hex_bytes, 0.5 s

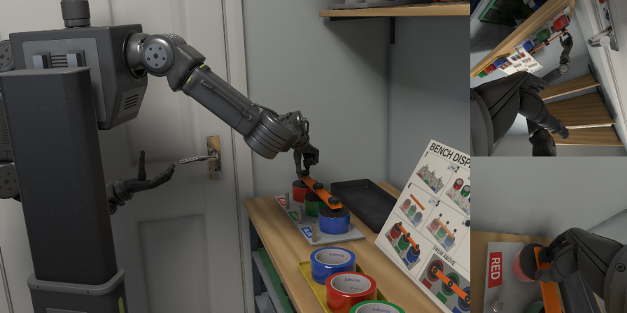R 181 503 1581, 0 100 0, 52 0 85, 28, tips 13 12 105, 13 69 105, 6 36 62, -8 34 55, -18 33 50. L -255 403 1474, 46 -88 16, -88 -41 25, 81, tips 13 10 103, 18 -89 104, 3 -90 105, -11 -90 102, -24 -88 86. Base. Camera 607, -2 27 96, 100 7 0

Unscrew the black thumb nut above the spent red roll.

88A7D1803800800800B5F8008008007F97DD7F8800800800800800800800800800800800800800800800000800800800800800800800800800800800800800800800800800800
